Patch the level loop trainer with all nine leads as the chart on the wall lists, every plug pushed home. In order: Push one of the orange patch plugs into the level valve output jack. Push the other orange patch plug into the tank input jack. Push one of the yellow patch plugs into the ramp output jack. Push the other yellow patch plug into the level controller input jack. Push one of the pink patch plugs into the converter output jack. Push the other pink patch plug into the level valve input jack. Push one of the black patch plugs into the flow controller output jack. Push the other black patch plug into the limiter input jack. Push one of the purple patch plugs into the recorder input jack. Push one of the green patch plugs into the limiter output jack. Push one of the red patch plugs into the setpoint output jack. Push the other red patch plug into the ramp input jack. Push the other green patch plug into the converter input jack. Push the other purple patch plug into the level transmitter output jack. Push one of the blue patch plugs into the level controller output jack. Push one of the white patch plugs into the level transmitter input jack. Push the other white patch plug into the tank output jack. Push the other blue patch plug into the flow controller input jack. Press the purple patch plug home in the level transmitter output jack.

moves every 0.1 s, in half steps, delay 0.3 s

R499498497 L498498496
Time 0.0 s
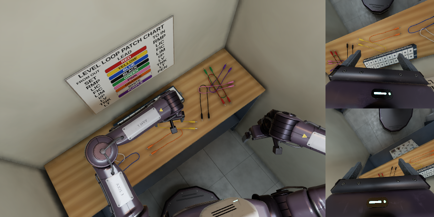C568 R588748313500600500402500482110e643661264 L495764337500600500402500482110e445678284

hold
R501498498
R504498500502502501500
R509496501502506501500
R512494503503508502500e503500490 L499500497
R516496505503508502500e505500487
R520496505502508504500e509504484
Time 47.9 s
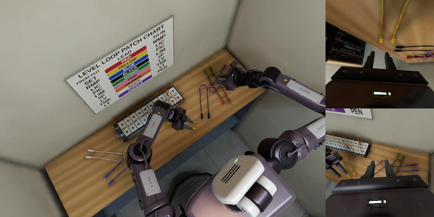C568 R557773399441570540557500582029e655713322 L525815349568572488518500598029e467726289

L506546497500488500500
L505554496500492500500
L502548497
L502532497
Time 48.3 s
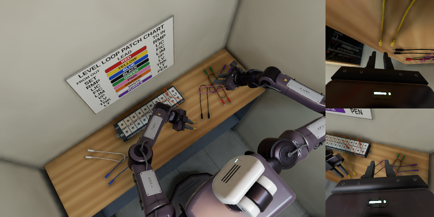C568 R557773399441570540557500582029e654713322 L526819349569572490514500599021e467729288

L499514497
L500502496
hold
L500502496500500500479
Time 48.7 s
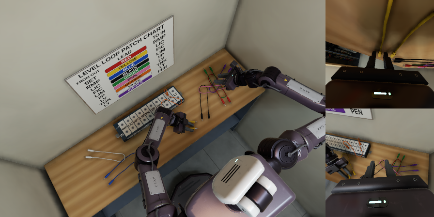C568 R557773399441570540557500582029e654713322 L527829349569572492511500599021e473735288

hold
hold
hold
hold
hold
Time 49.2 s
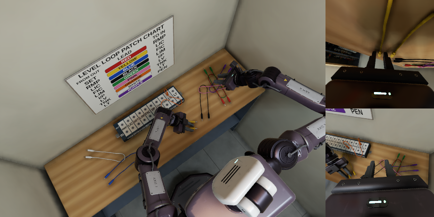C568 R557773399441570540557500582029e654712322 L527829350569572492511500599021e474735288

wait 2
L500486496502500501500
L499464497503500502500
L496430500511502509500
L494406499521506516500e426436485
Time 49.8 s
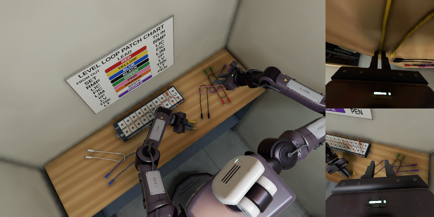C568 R557773399441570540557500582029e654713322 L527829350569572492511500599009e474735288

L489394498528508523500e428420481
L487392502534510529500
L486390504537512533500
L483392502533514535500
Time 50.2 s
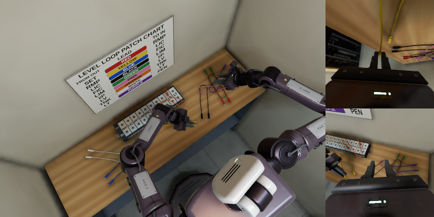C568 R557773399441570540557500582029e654713322 L526816350564577498513492599009e461727286

L475394499530514536500
L463402497529514538500
L435430485528514539500
L408462475527516541500e474438462
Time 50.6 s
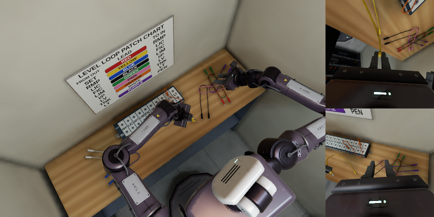C568 R557773399441570540557500582029e654713322 L522789352542589517528469591009e450708282

L393496469524516542500e471454458
L390520467522514543500e474476464
L395536470519514543500e479488472
L399544472518514545500e484496479
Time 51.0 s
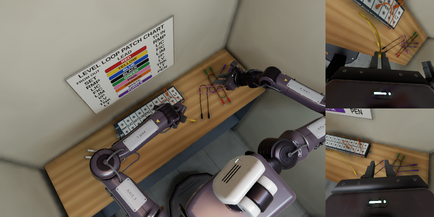C568 R557773399441570540557500582029e654713322 L509777350520592532546462580009e445691275

L402552474517512547500e492508493
L406560476514512547500e498514503
L406562478511510548500e499526509
L406560487510510547500e489554503
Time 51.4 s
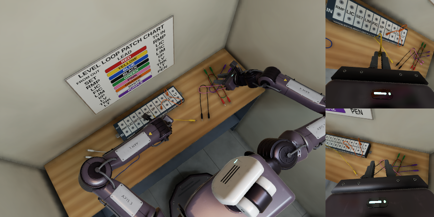C568 R557773399441570540557500582029e654713322 L485784344494589546566469568009e439687268

L400556502508508542500e475572483
L395550513505504531500e466576467
L404540518503502518500e470560460
L423530522e476544465
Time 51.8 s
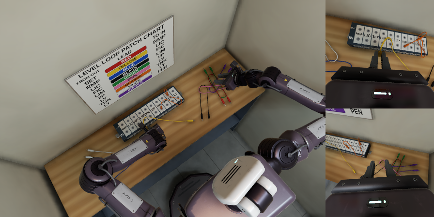C568 R557773399441570540557500582029e654712322 L465797340469577556579489560009e438694268

L448516518e484532472
L471508511e492524482
L485502505e496514491
L495500501
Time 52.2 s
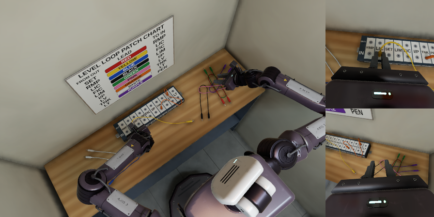C568 R556773399441570540557500582029e654712322 L443807346458570558581500558009e431707260

hold
L499500497
hold
hold
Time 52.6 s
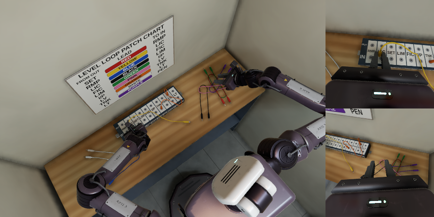C568 R557773399441570540557500582029e654712322 L440808347459570558582500558009e430710257

hold
hold
hold
hold
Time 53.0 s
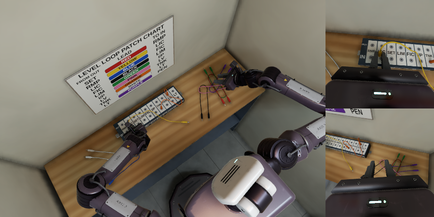C568 R557773399441570540557500582029e654712322 L440808347459570558581500558009e430710257

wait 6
L474500506
L447504516e494510490
L438510520e495520488
L447516520
L466512515
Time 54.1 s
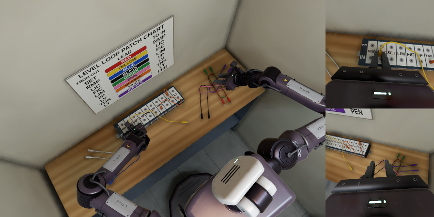C568 R557773399441570540557500582029e654712322 L438809348458570558581500558009e430710257

L484512507
L496508502
L499508497
L500508496
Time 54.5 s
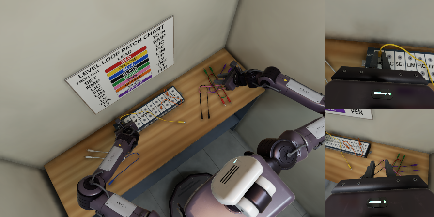C568 R556773399441570540557500582029e654712322 L427811352459570558581500558009e430713256

L499510495
L500516496
L501520494
L501516494
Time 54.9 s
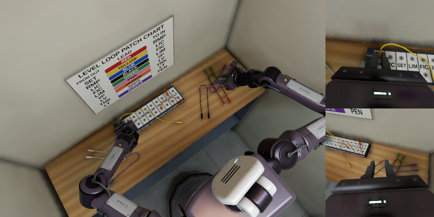C568 R557773399441570540557500582029e655712322 L426814353459570558582500558009e430715257

hold
hold
hold
L501516494
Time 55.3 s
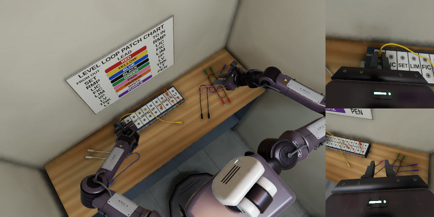C568 R557773399441570540557500582029e654712322 L426816353458569559581500558009e431716258

L501522494
L501526494
L501528494e505522503
L502522492e502522497
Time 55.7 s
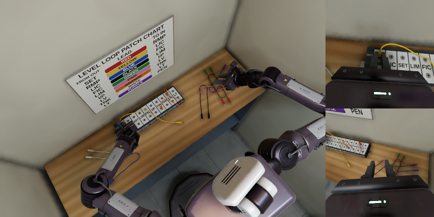C568 R557773399441570540557500582029e654712323 L426816353458569559581500558009e431716258

L503522490e502520497
L502522492e503516499
L500522496495502497500
L499514497
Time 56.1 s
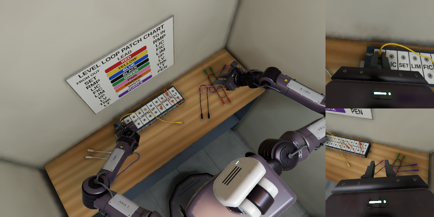C568 R557773398441570540557500582029e654712323 L426817353457568560581500558009e431719257

L499506497
L499504497
hold
hold
